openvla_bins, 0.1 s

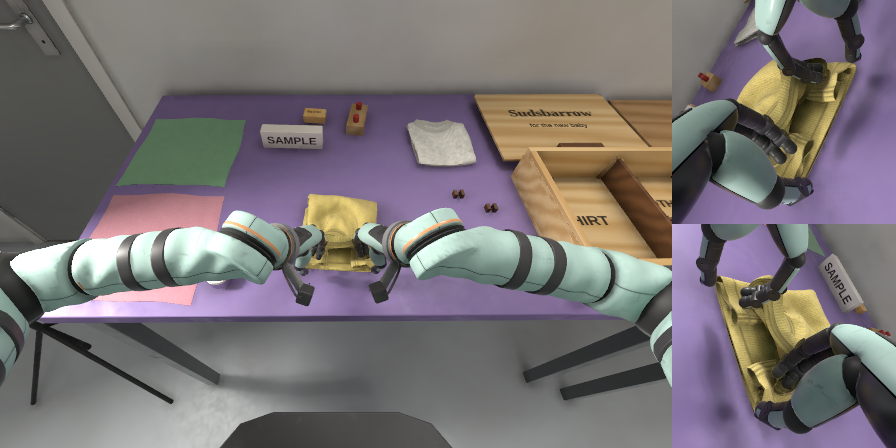R 59 65 553, 0 58 81, -50 -70 50, 25, tips 13 20 104, 17 58 105, 4 58 105. L -46 68 551, 0 58 81, -49 71 -51, 25, tips 13 -21 105, 18 -58 105, 4 -58 105. Base. Head 0 45. Camera 516, 0 -59 -81

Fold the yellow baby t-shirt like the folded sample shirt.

128 133 125 128 128 128 79 128 128 128 128 128 128 128 128 128 128 132 125 128 128 128 80 128 128 128 128 128 128 128 128 128 128 128 128 128 128
